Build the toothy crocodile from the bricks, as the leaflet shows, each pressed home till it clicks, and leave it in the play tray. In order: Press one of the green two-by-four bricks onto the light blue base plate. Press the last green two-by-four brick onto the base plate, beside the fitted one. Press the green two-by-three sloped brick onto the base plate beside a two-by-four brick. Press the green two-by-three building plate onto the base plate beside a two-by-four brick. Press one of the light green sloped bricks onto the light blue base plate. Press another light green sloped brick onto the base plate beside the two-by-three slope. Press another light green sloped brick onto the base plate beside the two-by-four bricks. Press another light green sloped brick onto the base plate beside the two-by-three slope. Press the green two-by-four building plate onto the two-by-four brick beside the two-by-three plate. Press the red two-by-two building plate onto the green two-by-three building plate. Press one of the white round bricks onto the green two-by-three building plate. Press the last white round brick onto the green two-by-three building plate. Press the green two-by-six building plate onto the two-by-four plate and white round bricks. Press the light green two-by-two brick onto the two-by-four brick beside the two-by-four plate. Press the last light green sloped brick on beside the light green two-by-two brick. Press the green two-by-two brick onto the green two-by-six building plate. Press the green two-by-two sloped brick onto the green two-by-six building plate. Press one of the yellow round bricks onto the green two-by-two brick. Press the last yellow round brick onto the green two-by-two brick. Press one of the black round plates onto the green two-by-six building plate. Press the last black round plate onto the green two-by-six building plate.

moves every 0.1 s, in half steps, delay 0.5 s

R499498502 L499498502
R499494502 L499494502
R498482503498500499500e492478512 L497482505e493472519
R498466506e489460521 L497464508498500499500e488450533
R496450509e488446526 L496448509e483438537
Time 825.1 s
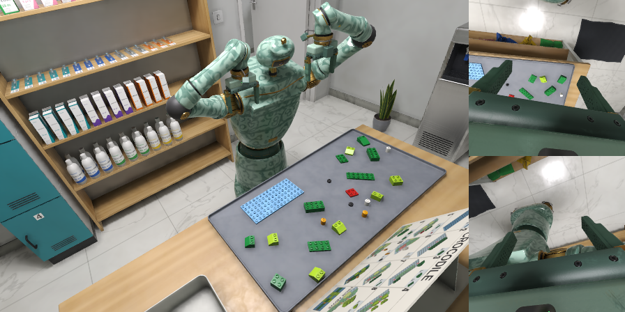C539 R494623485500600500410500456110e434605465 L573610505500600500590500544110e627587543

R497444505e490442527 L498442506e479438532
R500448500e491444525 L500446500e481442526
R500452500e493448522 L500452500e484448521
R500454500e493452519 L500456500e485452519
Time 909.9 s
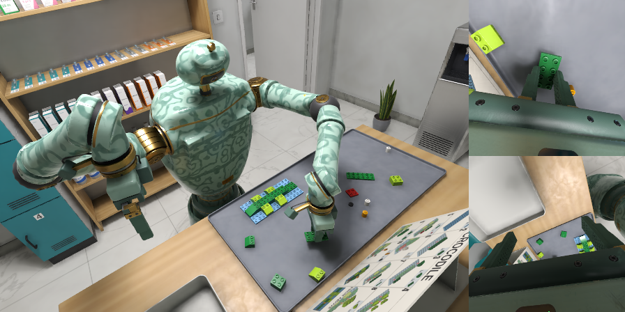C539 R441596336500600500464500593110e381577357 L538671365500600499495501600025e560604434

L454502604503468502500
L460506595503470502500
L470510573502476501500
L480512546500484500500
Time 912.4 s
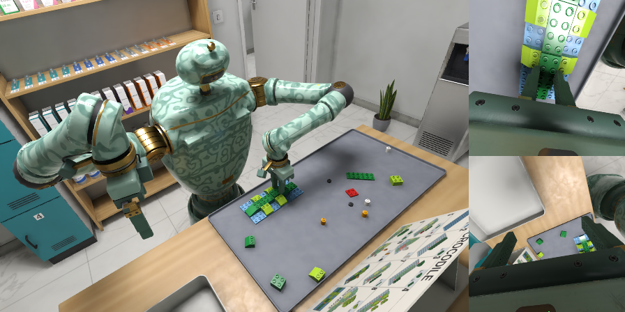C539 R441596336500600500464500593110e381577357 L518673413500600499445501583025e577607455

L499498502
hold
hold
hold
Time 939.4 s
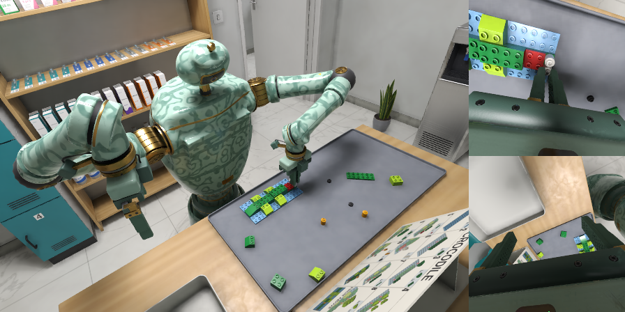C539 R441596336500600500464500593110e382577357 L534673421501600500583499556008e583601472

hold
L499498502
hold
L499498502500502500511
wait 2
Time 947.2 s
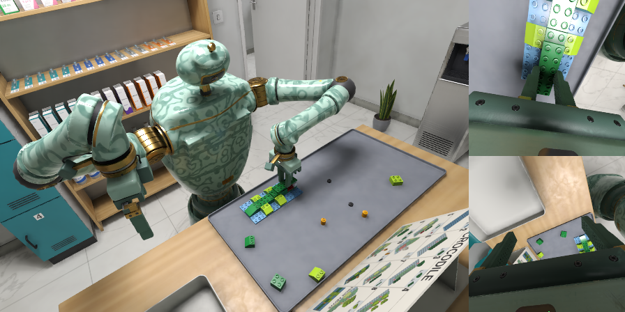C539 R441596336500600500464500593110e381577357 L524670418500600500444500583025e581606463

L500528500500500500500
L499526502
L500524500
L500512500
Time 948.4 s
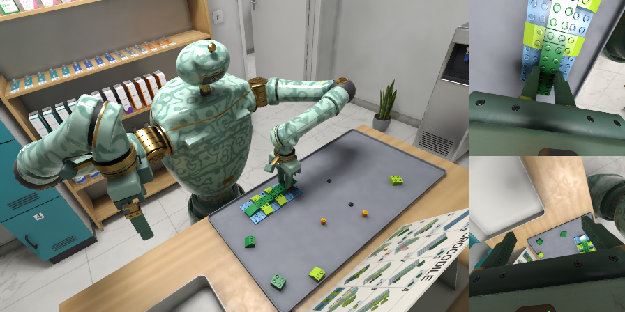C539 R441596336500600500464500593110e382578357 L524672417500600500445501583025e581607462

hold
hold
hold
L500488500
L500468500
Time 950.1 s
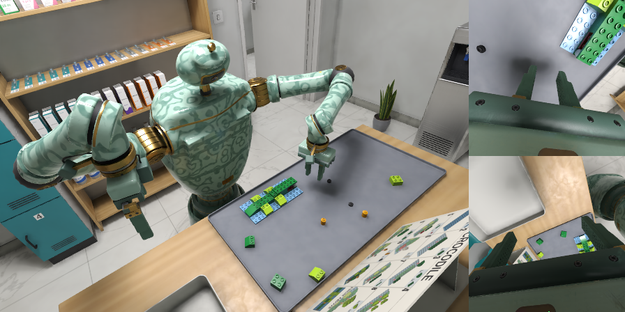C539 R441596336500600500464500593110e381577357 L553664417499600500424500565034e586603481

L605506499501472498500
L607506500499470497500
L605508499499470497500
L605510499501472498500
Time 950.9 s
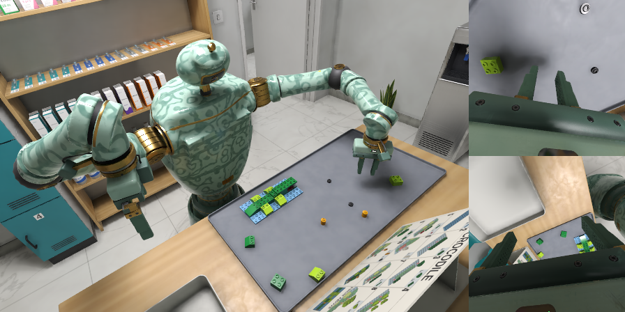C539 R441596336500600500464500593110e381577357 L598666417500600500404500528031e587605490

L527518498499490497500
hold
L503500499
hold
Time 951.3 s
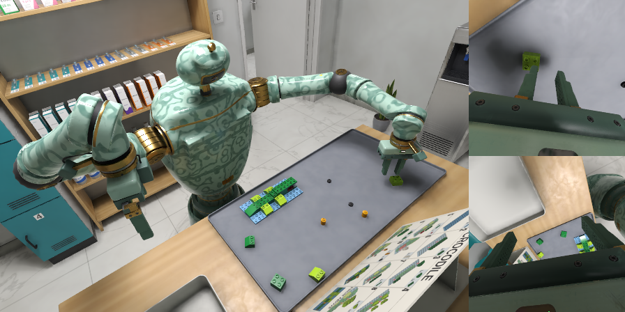C539 R441596336500600500464500593110e381577357 L619669417499600500400499509031e587607483

hold
L497506501
L497512501
L500516500
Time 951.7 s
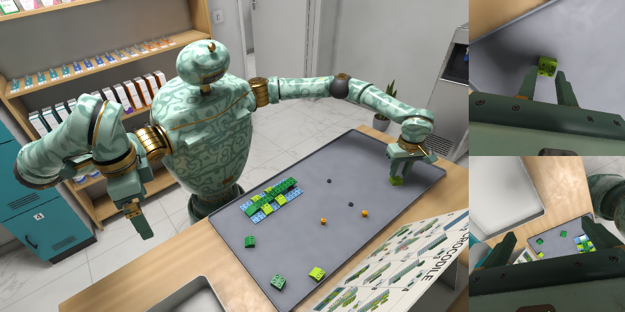C539 R441596336500600500464500593110e382577357 L624672417500600500400500503031e586610479

L500518500
L499514502
L499506502
hold
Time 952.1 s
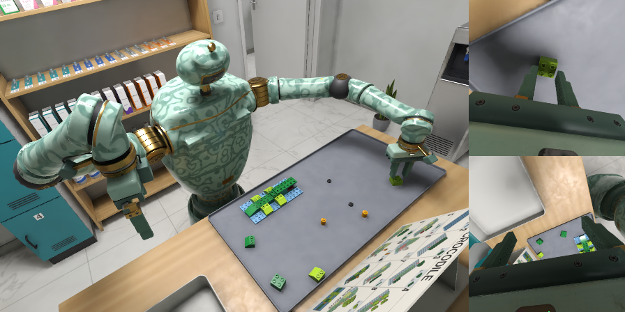C539 R441596336500600500464500593110e382577357 L624673417500600500400500503031e586610478

L500500500500500500469
hold
hold
hold
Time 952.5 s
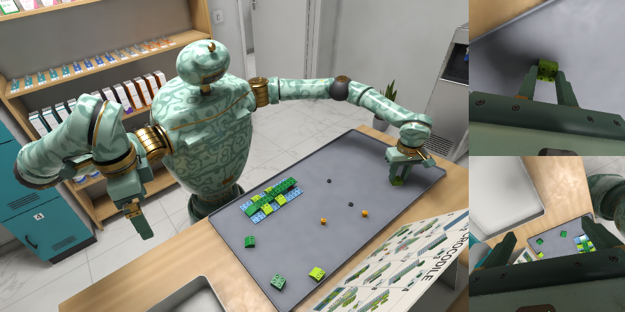C539 R441596336500600500464500593110e382577357 L624676417500600500400500503031e586612478

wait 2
L497478501
L493458500
L471448498500496500500
L441452495499490502500
L414460492499486502500
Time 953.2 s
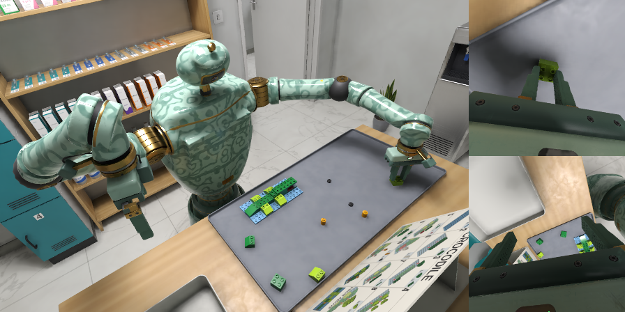C539 R441596336500600500464500593110e382577357 L624676416500600500400500503025e586612478

L398470492502484501500
L392478490502484501500
L391484489501484503500
L388486490499484502500
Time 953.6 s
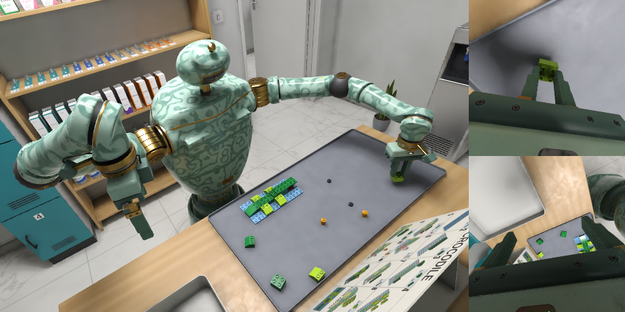C539 R441596336500600500464500593110e381577357 L622669416501600500400501502025e586608480

L388488490500484500500
L388490490502484501500
L388492490501484503500e496492473
L388494490501484503500e495494468
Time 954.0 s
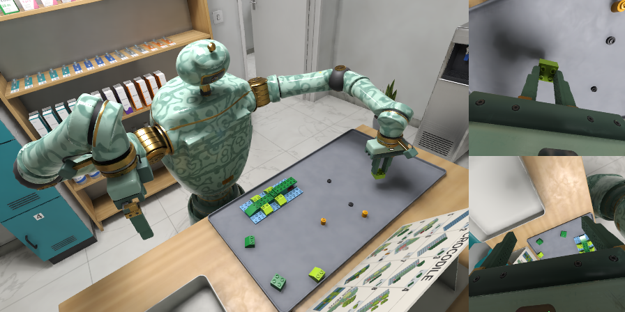C539 R441596336500600500464500593110e382577357 L602663414501600500400501491025e587605486

L388494490499484502500
L386496488499484502500
L389498488502484501500
L389498488502484501500
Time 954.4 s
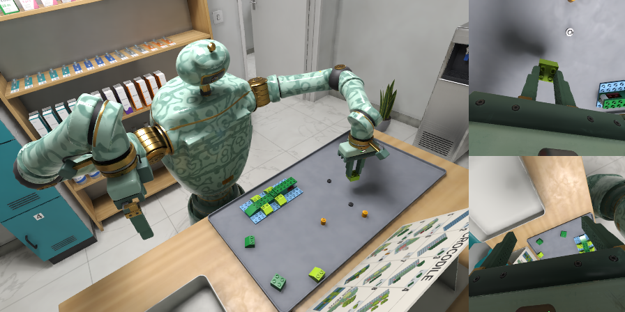C539 R441596336500600500464500593110e382577357 L579661412501600500402501479025e587605485

L388498490499484502500
L388500490499484502500
L388502490500484500500
L389502488500484500500
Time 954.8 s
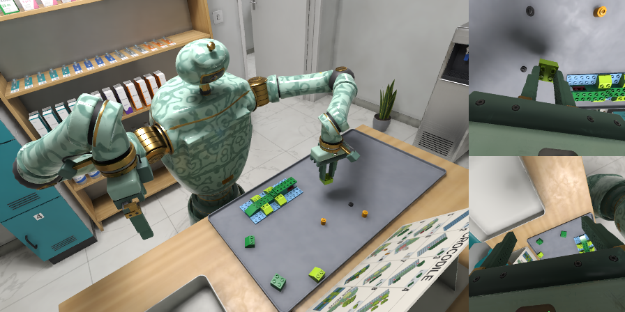C539 R441596336500600500464500593110e381577357 L556659410501600500405500468025e585604477

L393504488499484502500
L410506492499486502500
L432510494501490503500
L463512498
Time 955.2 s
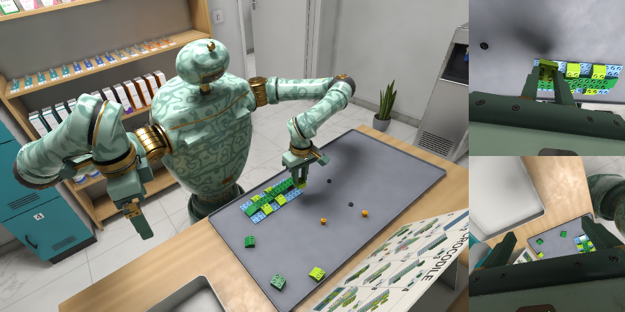C539 R441596336500600500464500593110e381577357 L533659408500600500410500457025e581606463

L488516500500498500500
L499522502
L500526500
L500518500
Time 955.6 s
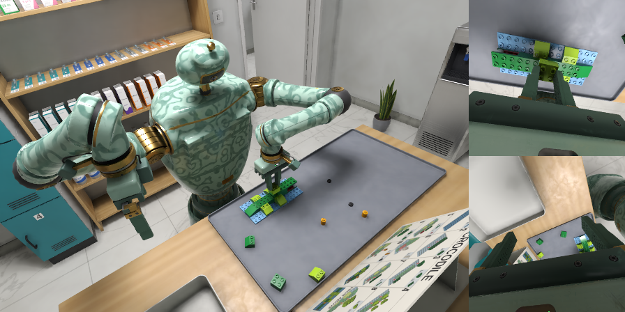C539 R441596336500600500464500593110e381577357 L511661406501600500415501447025e571608446

hold
L499500502
hold
hold
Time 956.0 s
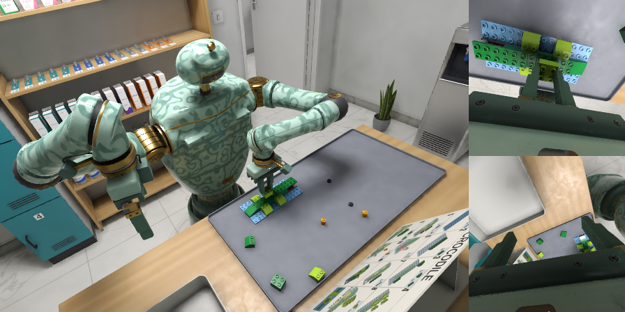C539 R441596336500600500464500593110e381577357 L506664405500600500417500445025e569611443

hold
L506506506
L511510509499500502500
L507510507
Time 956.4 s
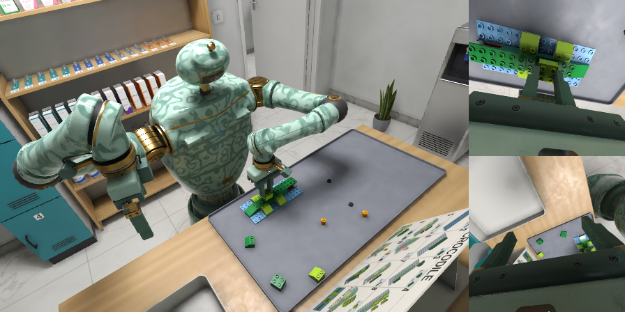C539 R441596336500600500464500593110e381577357 L506667405500600500417500445025e569613443

L502506504
L499506502
L500508500
L500510500
L500516500
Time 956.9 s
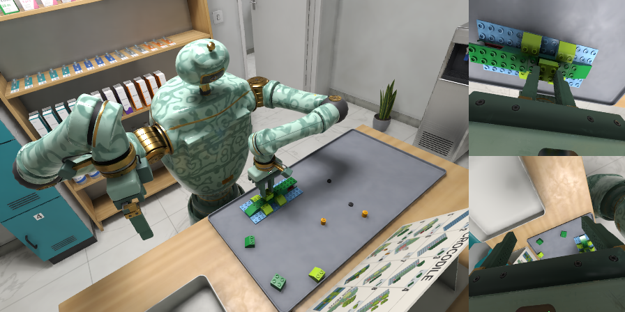C539 R441596336500600500464500593110e381577357 L507668406500600500417500445025e570614444

L502522501
L502522501500500500500
hold
L500520500
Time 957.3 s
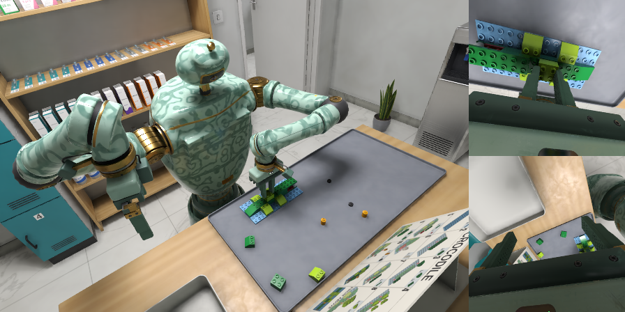C539 R441596336500600500464500593110e381577357 L507669406499600500417499445025e570615444

L500510500
L500500500
L500498500
hold
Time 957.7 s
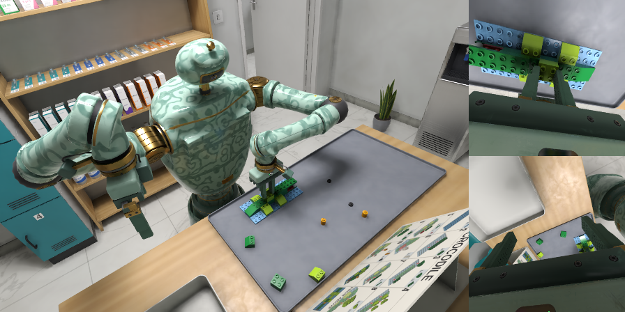C539 R441596336500600500464500593110e381577357 L507670407499600499417499445025e570615445

L499498502
hold
hold
hold
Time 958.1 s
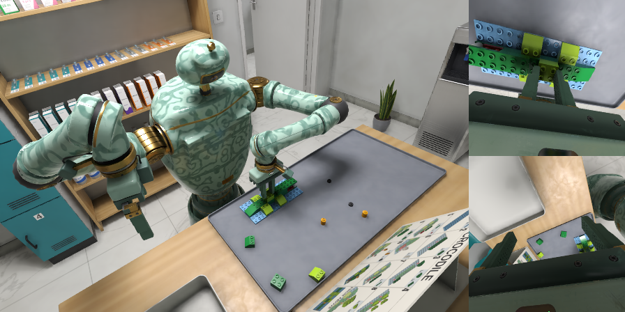C539 R441596336500600500464500593110e381577357 L507670406499600500417499445025e570615445

hold
L500496500
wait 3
L499500502500500500510
hold
hold
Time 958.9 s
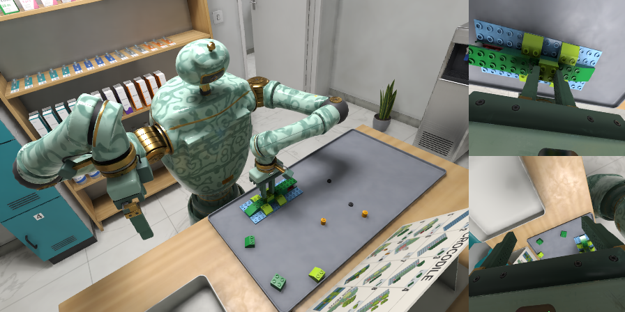C539 R441596336500600500464500593110e381577357 L507670406499600500417499445025e570615444

hold
R502512501500504500460 L500488500
R508532503500510500460 L500466500
R525554502500518500460 L511450505
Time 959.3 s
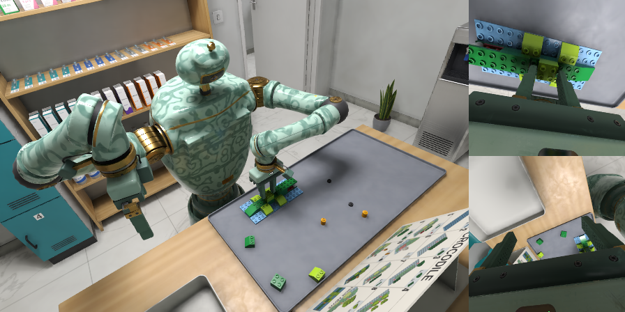C539 R441596336500600500464500593110e381577357 L507670406499600500417499445035e570615444

R547570501498524499465e521542471 L531442511
R567576503498528499500 L556446520
R578570505500530500500 L578454531
R585564505500530500500 L589466539
R589560503498530499500 L592474545
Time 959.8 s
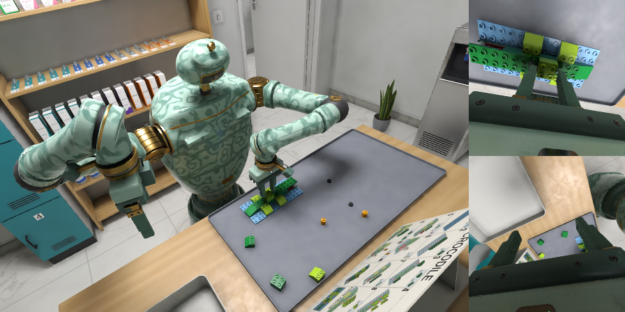C539 R442599336500600500467500594077e381580356 L507667406499600500417499445035e570613444

R590558504499530497500 L591480551501500498500
R592554502499530497500 L589482555
R592552502498530499500 L585486560
R593552503498532499500 L582490565
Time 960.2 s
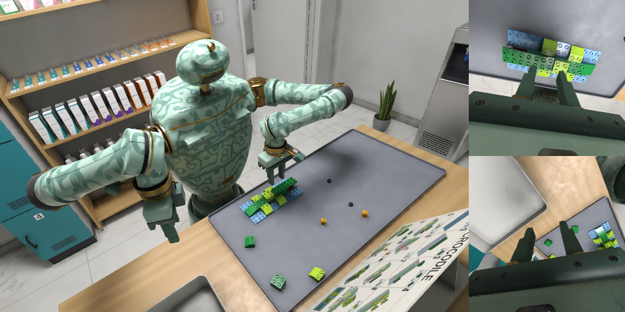C539 R454615336499600500486500599042e389588349 L518656410499600500417499445035e577606454

R596552502498532499500 L579492570
R594552501498530499500 L577492573
R593550500498530499500 L573492575
R593550500497530498500 L569496580
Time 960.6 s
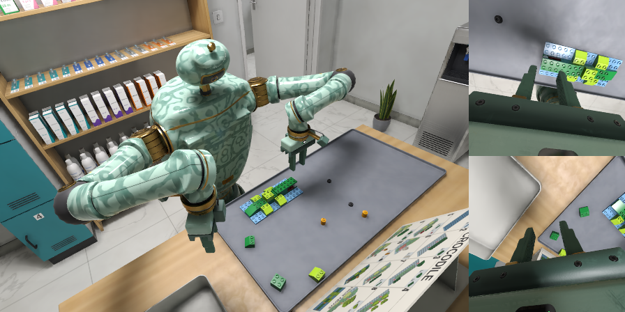C539 R473627336500600501508499600042e404594343 L537651420500600499417499445035e585603476

R594552501497530498500 L566496583
R592554502498530499500 L560498588
R590556501498530499500 L553500587
R588558500497530498500 L547504585
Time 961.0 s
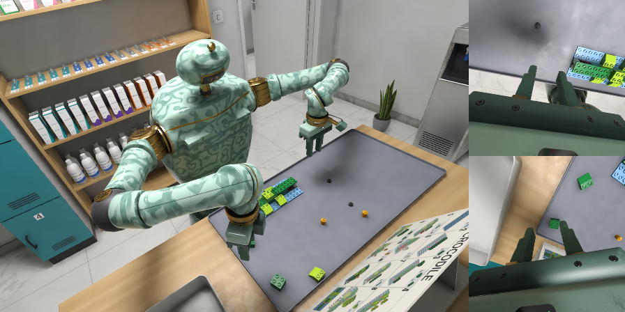C539 R493638336499600501531500595042e423600342 L555649434500600499417499445035e587603500

R581564500497530498500 L538506574
R571568501497528498500 L525506557
R552562500498524499500 L513506532
R529548500498516499500 L504502512
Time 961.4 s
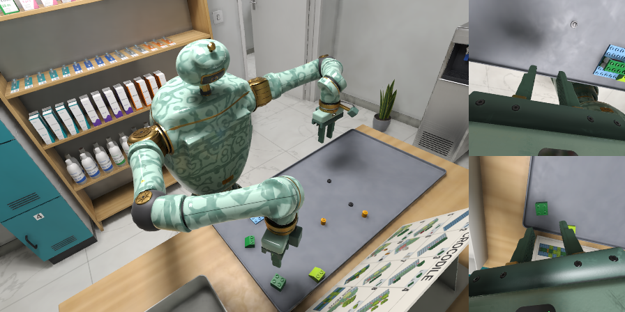C539 R512650337499600501551500586042e442607346 L569648451500600499417499445035e581606523

R511530498497510498500 L501500503
R502512497
hold
hold
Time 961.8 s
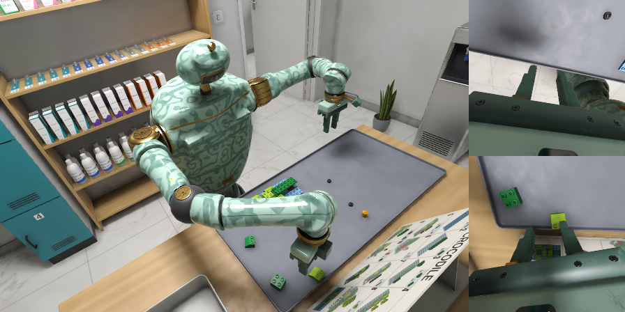C539 R529664337500600501569500573042e459615355 L577649467500600499417499445035e573612538

hold
hold
hold
R498498499
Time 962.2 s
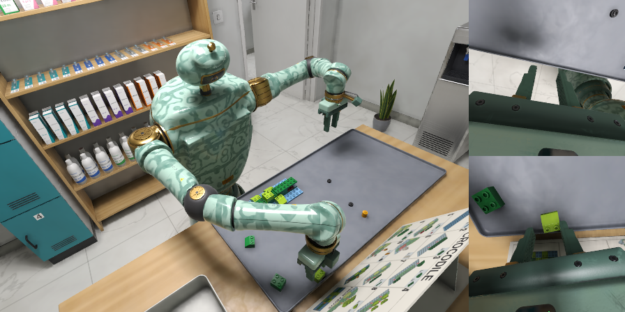C539 R533671337500600500575500567042e464619358 L578650468500600500417500445035e573612539

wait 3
R507504504
R513512509500502500500
R509522508
R502526504
R499520502
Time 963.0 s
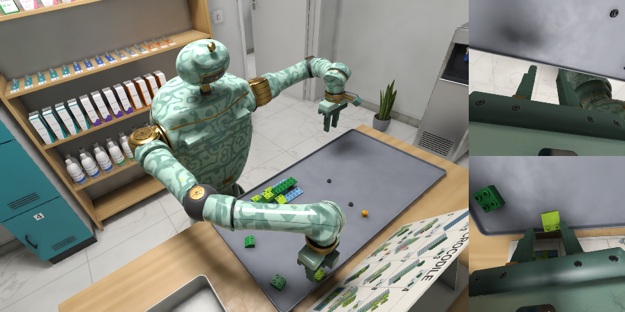C539 R533671337500600500574500567042e464619358 L578650468500600500417500445035e573612539

R500508500
hold
hold
R499500502500500500460
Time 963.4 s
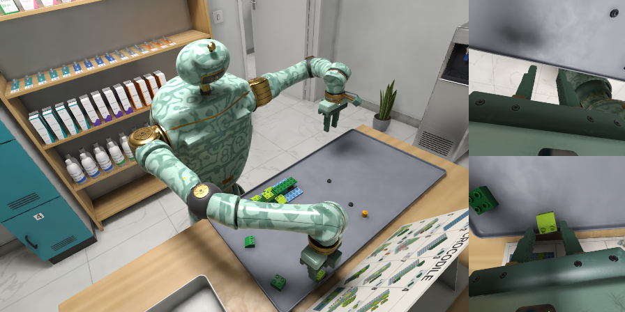C539 R535674338500600500575500566042e466620360 L578650468500600500417500445035e573612539

R499500502500500500460
R500498500500500500463
hold
hold
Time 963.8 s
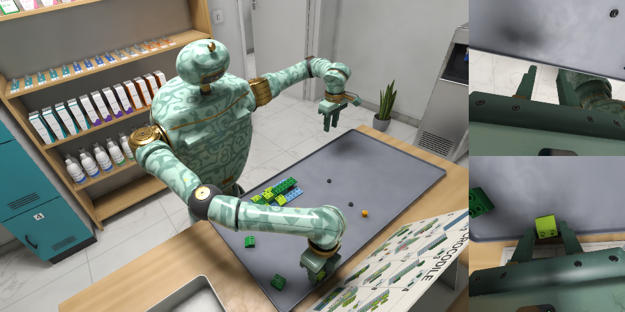C539 R535677338500600500575500566042e466621361 L578650468500600500417500445035e573612539

hold
R497478501
R497456505500496500500e495484492
R487444525500480500500
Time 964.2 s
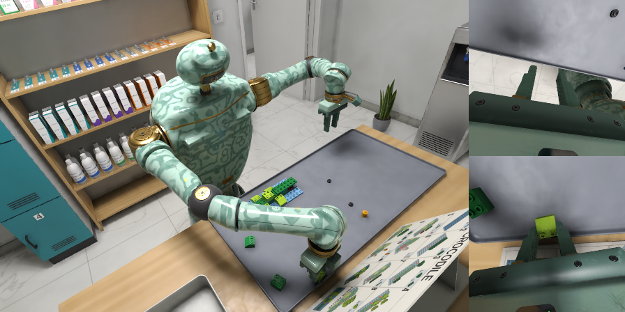C539 R535677338500600500575500566030e466621361 L578650468500600500417500445035e573612539

R473446549502462501500
R460456574502448501500
R450468592502440501500
R443478599502438501500
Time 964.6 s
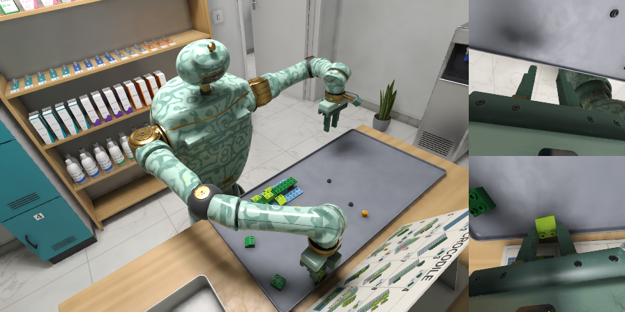C539 R535674338500600500575500566030e466620361 L578650468500600500417500445035e573612539

R443484604503438502500
R443488604502438504500e474500485
R443490604502438504500
R444492602502438501500
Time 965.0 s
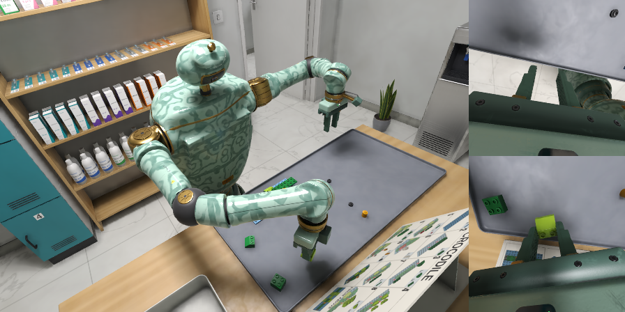C539 R529664349501600499552500585030e458617354 L578650468500600500417500445035e573612539

R444494602502440501500
R444498605503438502500
R447500601503440502500
R454504587502448501500
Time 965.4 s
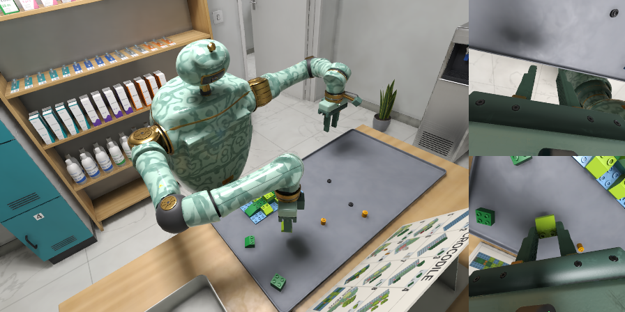C539 R518660370500600499510501600030e449615349 L578650468500600500417500445035e573612539

R465508565502460501500e515512507
R481512537502478501500
R491516513
R498522503
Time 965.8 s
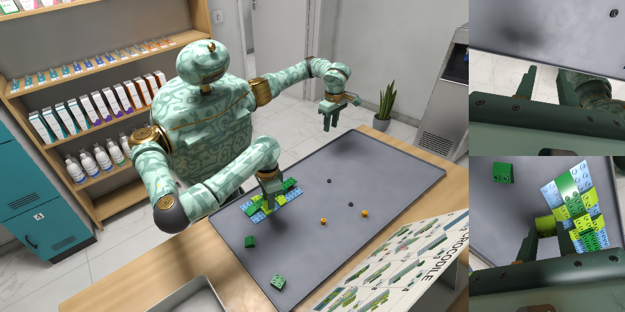C539 R506660391500600500466501594030e448615348 L578650468500600500417500445035e573612539

R499526502
R499518502
hold
hold
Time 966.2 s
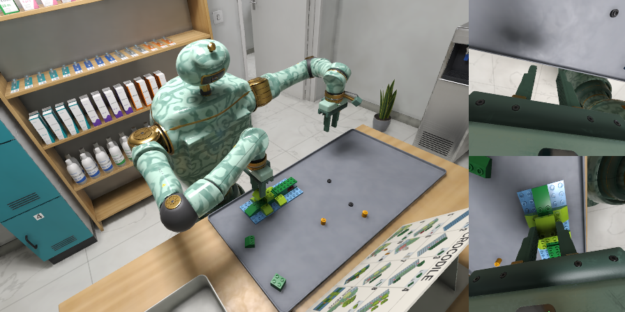C539 R500662403500600500445500584030e451616350 L578650468500600500417500445035e573612539

R500500500
hold
hold
hold
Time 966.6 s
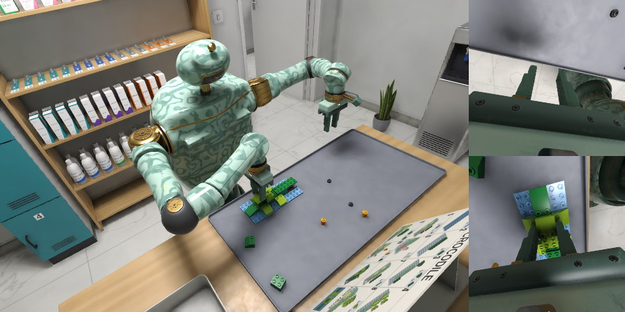C539 R500666403500600500445500584030e451619350 L578650468500600500417500445035e573612539

R506510502501498498500
R511518502
R508516503
R503510502
R499506502
R499504502
R499510502
R497518501500500500500
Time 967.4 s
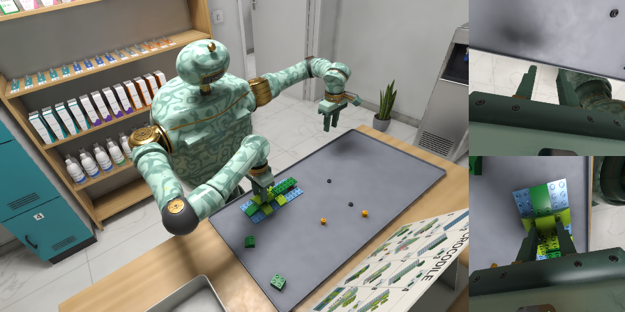C539 R502668403500600501445500583030e451620350 L578650468500600500417500445035e573612539

R497522501
R497522501
hold
hold
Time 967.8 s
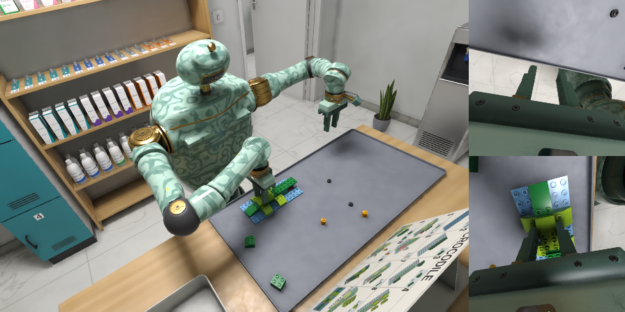C539 R502670403501600500445500583030e452621350 L578650468500600500417500445035e573612539

R497510501
R497502501
R497498501
hold
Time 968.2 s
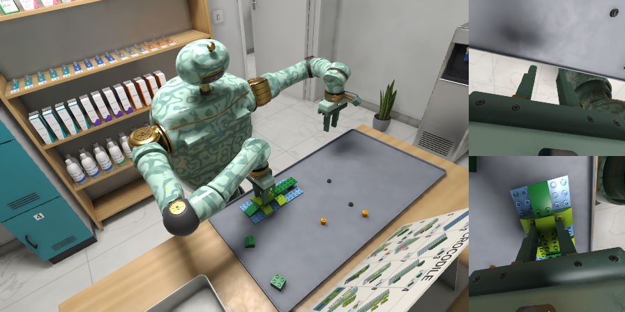C539 R502671403502600500445501583030e451622350 L578650469500600500417500445035e573612539

hold
hold
R500500500500500500510
R500500500500500500507
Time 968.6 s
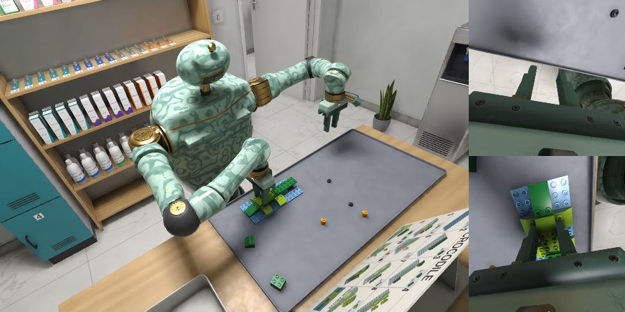C539 R502671403502600500445501583030e451622350 L578650468500600500417500445035e573612539

hold
hold
R499494502
R500476500
R502462494
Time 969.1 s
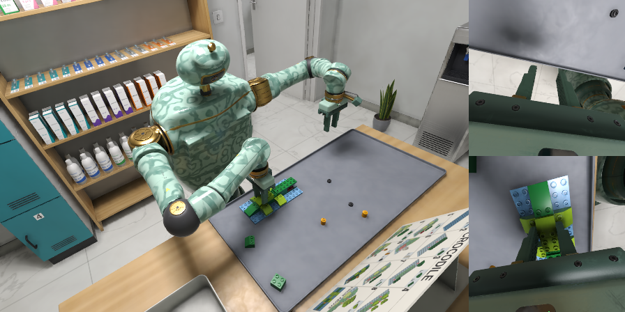C539 R502670403501600500445500583030e451622350 L578650468500600500417500445035e573612539

R502466463500496500500
R505482429499490502500
R506494406499488502500e449486476
R508498396500486500500e448490478
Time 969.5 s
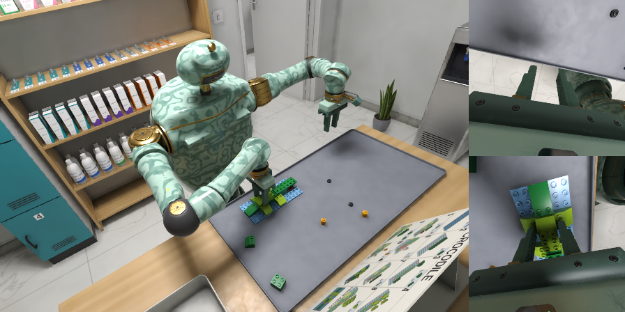C539 R502670403501600500445500583037e451622350 L578650468500600500417500445035e573612539

R508500391500486500500
R508502388499486502493
R507504390497486501500
R507506390498486499500
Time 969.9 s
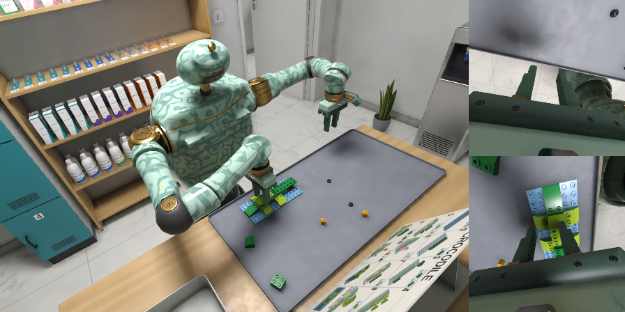C539 R503664396501600500442500581037e448616348 L578650468500600500417500445035e573612539

R508508391498484499500
R508510391497484501500
R508516398499486502500
R507520407499488502500
